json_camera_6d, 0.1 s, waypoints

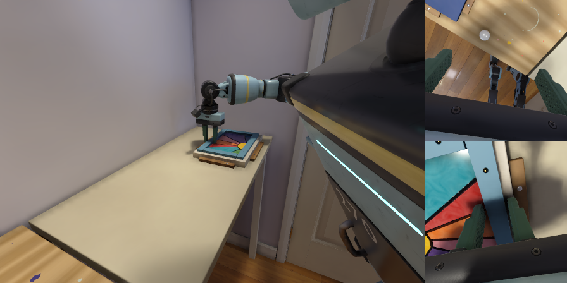R -10 -7 812, 1 92 38, -91 -15 39, 31. L -217 60 30, 1 93 38, 9 -37 92, 110. Base. Camera 336, -1 -93 -37
{"right": {"position": [-0.010, -0.007, 0.812], "rotation": [-0.414, 0.350, -0.841, -0.910, -0.150, 0.385], "gripper": 0.031}, "left": {"position": [-0.217, 0.060, 0.030], "rotation": [-0.996, -0.023, 0.087, 0.089, -0.375, 0.923], "gripper": 0.110}, "base": [0.000, 0.000, 0.000]}

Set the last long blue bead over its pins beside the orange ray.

{"right": {"position": [-0.010, -0.011, 0.810], "rotation": [-0.424, 0.346, -0.837, -0.906, -0.154, 0.395], "gripper": 0.031}, "left": {"position": [-0.217, 0.060, 0.030], "rotation": [-0.996, -0.023, 0.087, 0.089, -0.375, 0.923], "gripper": 0.110}, "base": [0.000, 0.000, 0.000]}
